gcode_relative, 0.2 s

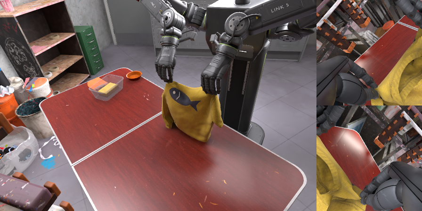R 512 -86 245, 0 0 -100, 97 25 0, 0, tips 12 36 104, 18 42 105, 3 42 105, -11 38 102, -23 40 92. L 512 69 245, -1 0 -100, -97 25 1, 0, tips 13 -36 105, 18 -47 105, 3 -39 106, -11 -38 102, -23 -40 92. Base. Camera 1036 291 619, -60 -52 -60, -59 80 -10

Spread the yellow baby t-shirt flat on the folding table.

T1 G91 G1 X15.8 Y-1.4 Z-15.1
T2 G91 G1 X15.6 Y-1.4 Z-14.9
